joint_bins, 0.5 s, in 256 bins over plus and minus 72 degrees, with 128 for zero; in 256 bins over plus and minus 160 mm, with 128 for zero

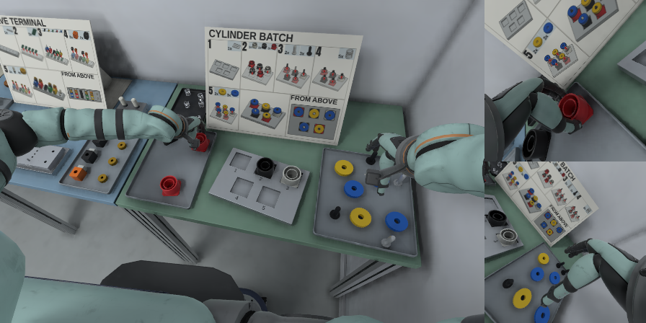R joints 2 147 -28 132 66 -6 76, 369 -398 203, 0 0 -100, 100 0 0, 81, tips 13 -10 103, 20 89 104, 5 90 105. L joints 78 36 -87 89 61 -67 95, 554 42 30, 0 0 -100, -98 19 0, 43, tips 13 -10 104, 18 -67 105, 3 -65 105. Torso joints 282. Base. Camera 74 -198 661, 54 12 -83, 11 -99 -8

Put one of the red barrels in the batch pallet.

128 128 128 128 128 128 128 255 128 128 128 128 128 128 128 128 128 135 128 129 137 136 119 135 81 130 107 118 128 144 124 128 137 126 128 128 128 128
